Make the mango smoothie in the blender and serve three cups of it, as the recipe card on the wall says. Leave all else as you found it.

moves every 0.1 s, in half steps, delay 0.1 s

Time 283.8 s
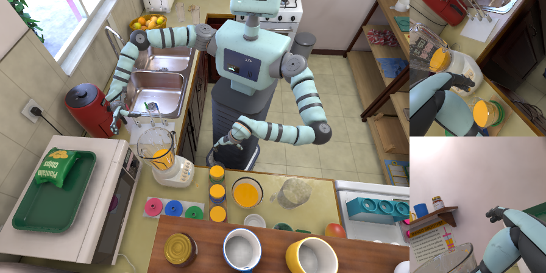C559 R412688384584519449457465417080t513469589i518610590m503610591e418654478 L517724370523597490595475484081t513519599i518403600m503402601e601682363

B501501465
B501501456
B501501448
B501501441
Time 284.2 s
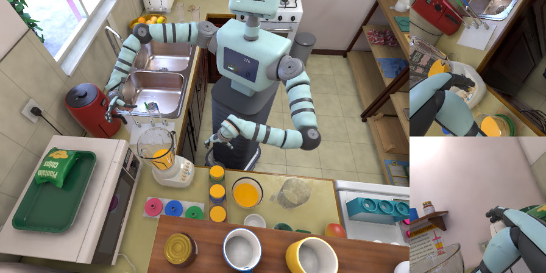C559 R402688400577519439447465422080t513469589i518610590m503610591e419654491 L505724373522597487593475473081t513519599i518403600m503402601e590682358

B501501434
B501501429
B501501425
B501502423
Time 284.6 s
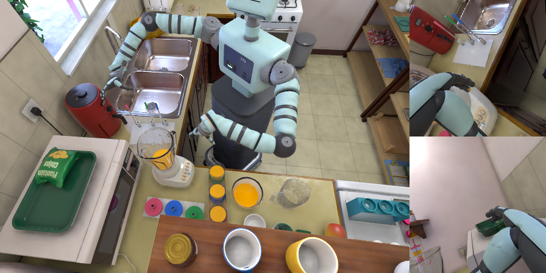C559 R390688430563519424432465435080t513469589i518610590m503610591e425654515 L485724383519597483585475454081t513519599i518403600m503402601e566682350

B501502422
B501501422
B501501425
B501502428
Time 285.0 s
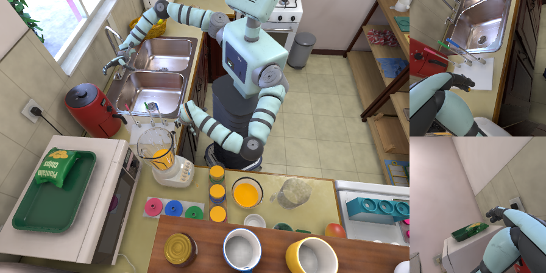C559 R384688468543519412419465453080t513469589i518610590m503610591e439654541 L465724399514597479572475435081t513519599i518403600m503402601e536682348

B501502432
B501501438
B501501445
B501501453
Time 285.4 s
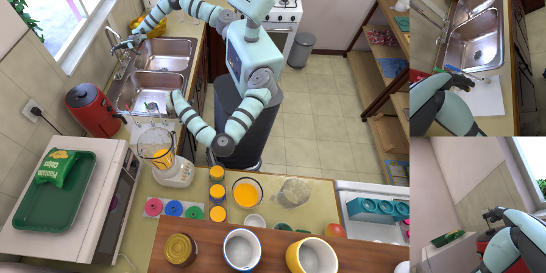C559 R386688500524519405411465471080t513469589i518610590m503610591e455654561 L452724416510597476557475422081t513519599i518403600m503402601e509682352

B501501462
B501500471
B500500481
B500500492
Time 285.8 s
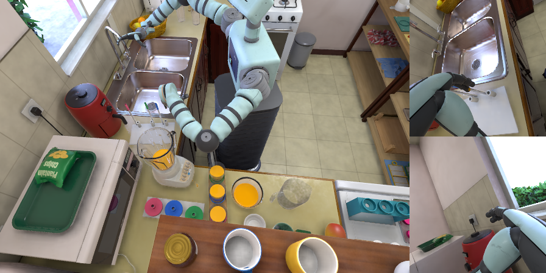C559 R390688516513519403408465481080t513469589i518610590m503610591e467654571 L446724426507597475548475416081t513519599i518403600m503402601e495682356

hold
hold
hold
hold
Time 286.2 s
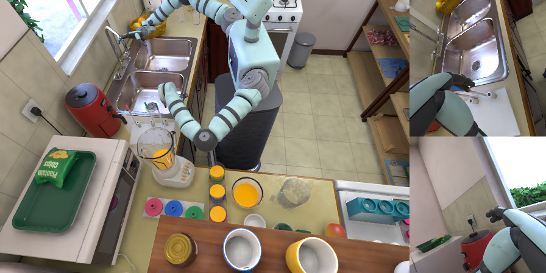C559 R390688518513519403408465481080t513469589i518610590m503610591e468654572 L445724427507597475547475416081t513519599i518403600m503402601e493682357

hold
hold
hold
Lt500499501i501502501m501501501
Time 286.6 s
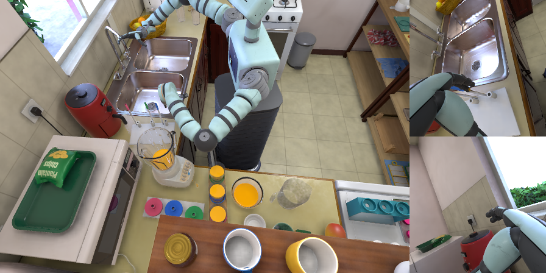C559 R390688517513519403408465481080t513469589i518610590m503610591e468654572 L445724427507597475547475416081t513519599i518403600m503402601e493682357

Lt500496502i501504503m501504502
Lt500493503i502507504m502506503
Lt500493503m502507503
Li501505502m501505503
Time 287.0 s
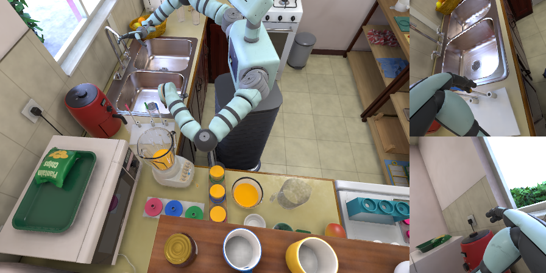C559 R390688517513519403408465481080t513469589i518610590m503610591e468654572 L445724427507597475547475416081t513514601i519407603m505406603e493682357

hold
hold
hold
hold
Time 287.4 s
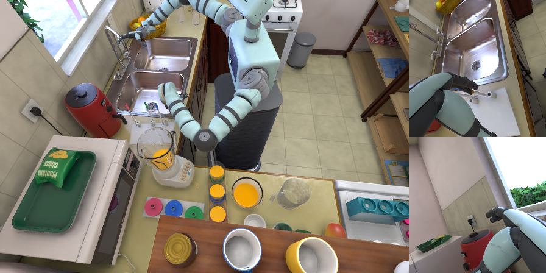C559 R390688517513519403408465481080t513469589i518610590m503610591e468654572 L445724427507597475547475416081t513511603i520411604m505410605e493682357

L510502494500498500500t500492501i500507501m500503500
L522508486501496498500t500486501i500512501m500509500
L539516474504492497500t500484501i500515501m500512500
L552524460504488497500t500486500i500513500m500512500
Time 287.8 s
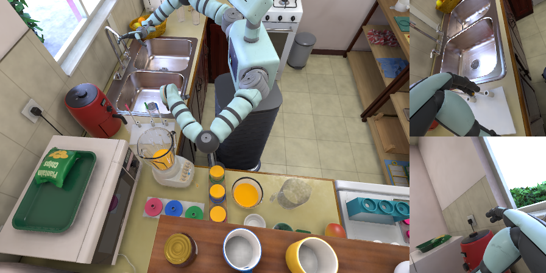C559 R390688517513519403408465481080t513469589i518610590m503610591e468654572 L448726425508597476549475417071t513501604i520420605m505416605e495682356

L564530449504486495500t500488500i500512500m500512500
L570534440506482496500t500494500i500505500m500512500
L574536429506478496500t500496500i500505500m500507500
L572538419505476494500t500494500i500502500m500501500
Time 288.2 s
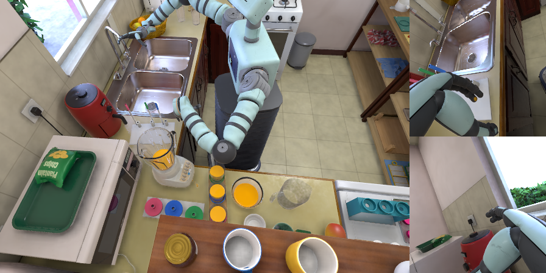C559 R390688517513519403408465481080t513469589i518610590m503610591e468654572 L463733413513597481559477422045t513489604i520432605m505430605e510683345

L566536407507472494500t500499500m500502500
L557534399506468496500t500497500i500502500m500503500
L542532389505466498500t501492499i500505500m500507499
L526528384506462501500t500499500i500501500m500501500
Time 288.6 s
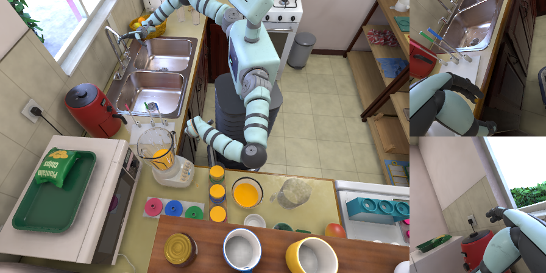C559 R390688517513519403408465481080t513469589i518610590m503610591e468654572 L476742392519598490574479437039t513486604i520434605m505433605e535674336

L508524380505460503500t500503500i500499500m501500500
L491520379503460504500m500498500
L473516379502460505500
L457514385501460507500
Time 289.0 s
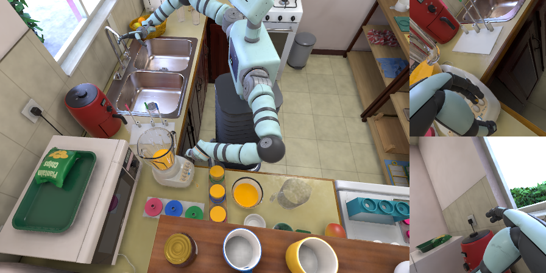C559 R390688517513519403408465481080t513469589i518610590m503610591e468654572 L477747369519598499589482458039t513486604i520435605m506434605e548662336

L442512393499462506500
L430510400498464508500
L419510409496466509500
L412510419495468511500
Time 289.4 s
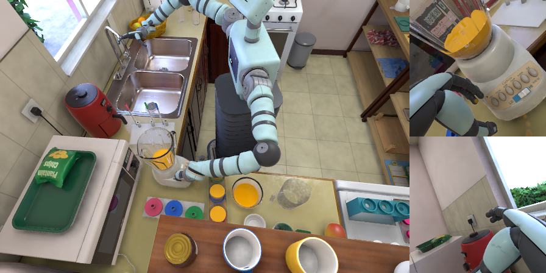C559 R390688517513519403408465481080t513469589i518610590m503610591e468654572 L463751341513599505599488488041t513487604i520434605m505434605e545669336

L406508431495470511500
L404508441494472508500
L405508453494474508500
L410508462494478508500
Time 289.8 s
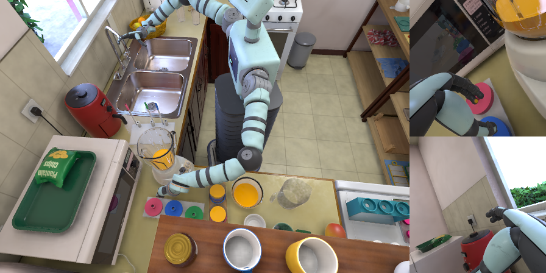C559 R390688517513519403408465481080t513469589i518610590m503610591e468654572 L442753325506600504599494511041t513487604i520434605m505434605e533682337

L419506470492482507500
L429506477493484506500
L449502487496490505500
L469498496496494505500
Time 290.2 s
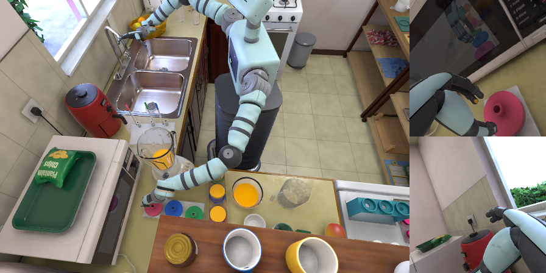C559 R390688517513519403408465481080t513469589i518610590m503610591e468654572 L426756317501600501597498524041t513487604i520434605m505434605e516691344

L484498501
hold
hold
hold
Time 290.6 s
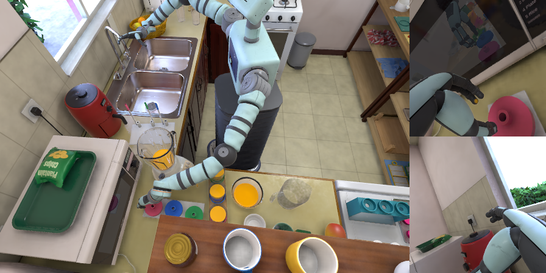C559 R390688517513519403408465481080t513469589i518610590m503610591e468654572 L423756317500600500597500526041t513487604i520434605m505434605e512692347

L500496504
hold
L502496505
L501494507
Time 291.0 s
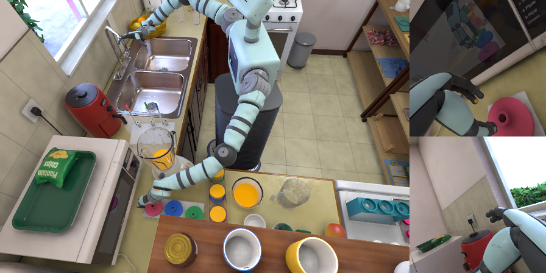C559 R390688517513519403408465481080t513469589i518610590m503610591e468654572 L422756317500600500597500526041t513487604i520434605m505434605e511692347

hold
hold
L504508502
L504522502
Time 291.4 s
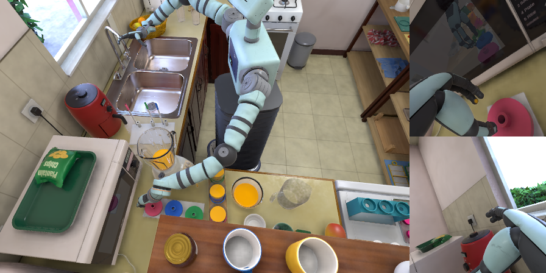C559 R390688517513519403408465481080t513469589i518610590m503610591e468654572 L422756318500600499597500526041t513487604i520434605m505434605e512692347

L504534502
L504542502
L504542502
L502538501
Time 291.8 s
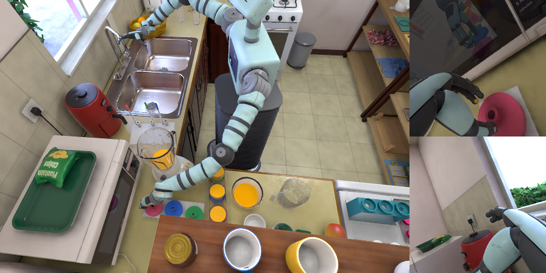C559 R390688517513519403408465481080t513469589i518610590m503610591e468654572 L423763318500600500597500526041t513487604i520434605m505434605e510697350

L504528502500500500500
L504516502
L504506502
hold
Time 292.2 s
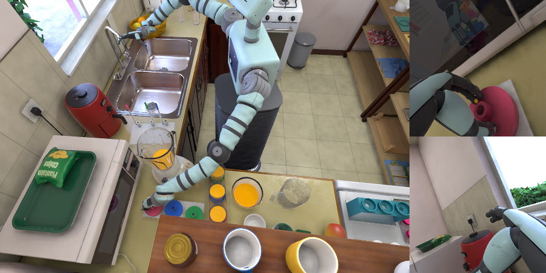C559 R390688517513519403408465481080t513469589i518610590m503610591e468654572 L423771318500600500597500526041t513487604i520434605m505434605e506701354

hold
hold
hold
hold
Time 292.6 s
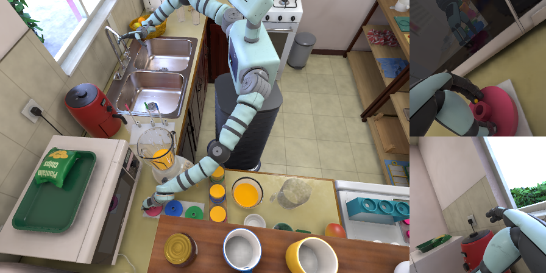C559 R390688517513519403408465481080t513469589i518610590m503610591e468654572 L423771318500600500597500526041t513487604i520434605m505434605e506701354

L503494499
hold
hold
L504496502
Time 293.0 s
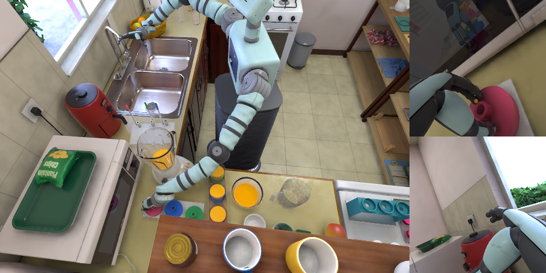C559 R390688517513519403408465481080t513469589i518610590m503610591e468654572 L423771317500600500597500526041t513487604i520434605m505434605e506701354

hold
Lt500495500i500505500m500505500
hold
Lt500495500i500505500
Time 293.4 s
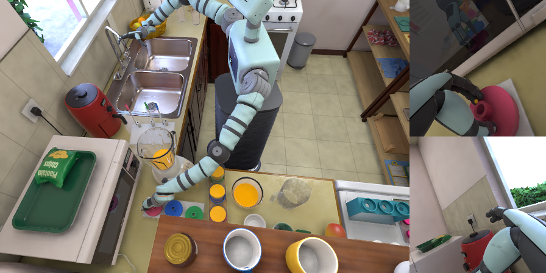C559 R390688517513519403408465481080t513469589i518610590m503610591e468654572 L423771317500600500597500526037t513485604i520437605m505436605e506701354

Lt500496500i500505500m500505500
Lt500496500i500505500m500505500
Li500505500
Lt500497500i500505500m500505500
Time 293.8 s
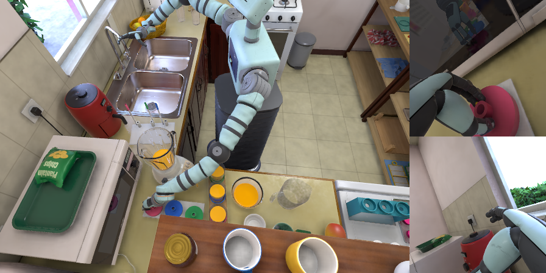C559 R390688517513519403408465481080t513469589i518610590m503610591e468654572 L423771317500600500597500526026t513480604i520443605m505442605e506701354

Lt500496500i500505500m500505500
Li500505500
Lt500501500i500501500m500505500
Lt500499500i500502500m501500500
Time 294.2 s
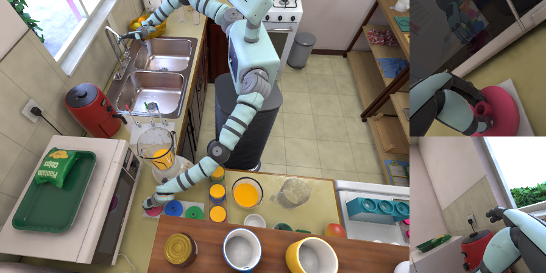C559 R390688517513519403408465481080t513469589i518610590m503610591e468654572 L423771317500600500597500526020t513478605i520447606m505446605e506701354

Lt500492499i499504499m500502499
Lt501485497i499507498m500504498
Lt501487497i499506498
Lt501487497i499508498m500506498
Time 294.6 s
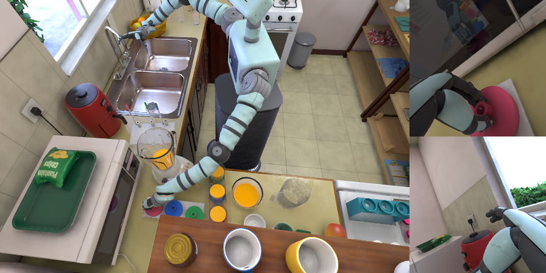C559 R390688517513519403408465481080t513469589i518610590m503610591e468654572 L423771317500600500597500526017t513477605i520448606m505447605e506701354

hold
Lm499507498
Lt501487496
hold
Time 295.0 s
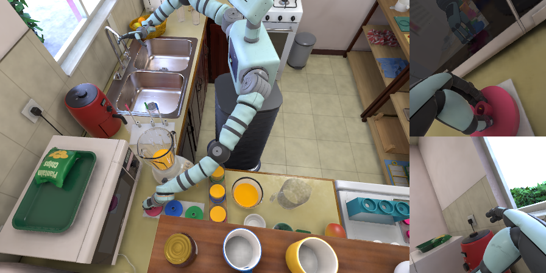C559 R390688517513519403408465481080t513469589i518610590m503610591e468654572 L423771317500600500597500526017t513477605i520448606m505448605e506701354

L504492502
L504486502
L509474500500496500500
L520458501500492500500
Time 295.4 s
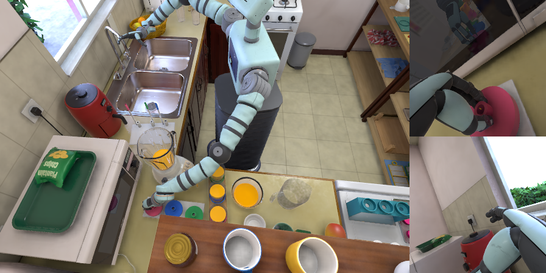C559 R390688517513519403408465481080t513469589i518610590m503610591e468654572 L423769317500600500596500526016t513477604i520448606m505448605e507700353

L537446497500488500500t502486496i499508497
L555440495502484501500t502484496i498509497m500507497e564444449
L571436491502480501500t502483495
L585436489500476500500i498509497
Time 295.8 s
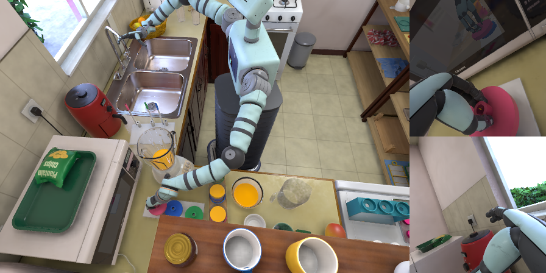C559 R390688517513519403408465481080t513469589i518610590m503610591e468654572 L432758316500600500593500537016t513477605i520449606m505448605e519691343

L597440486501472498500
L603442483503472499500
L604446481502472501500
L609452481501472498500
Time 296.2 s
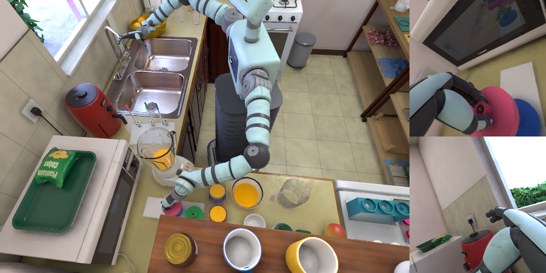C559 R390688517513519403408465481080t513469589i518610590m503610591e468654572 L453746312499600500584501555016t513477605i520449606m505448605e538674336

L611456480501472498500
L611460480501472498500
L613468481501472498500
L613476481500472500500
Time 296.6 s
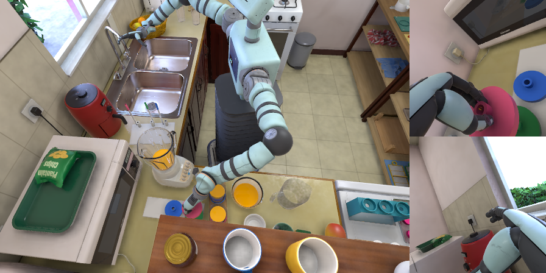C559 R390688517513519403408465481080t513469589i518610590m503610591e468654572 L477737308500600500570500571016t513477605i520449606m505448605e551652338

L603488483500474500500
L591500486501476498500
L571508490501482498500
L546510495500488500500
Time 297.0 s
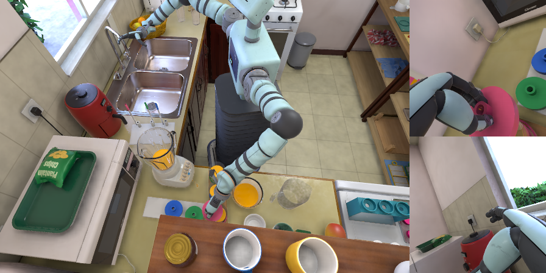C559 R390688517513519403408465481080t513469589i518610590m503610591e468654572 L498736304500600500555500583016t513477605i520449606m505448605e555637344

L525506499
L511500501501498498500
hold
hold
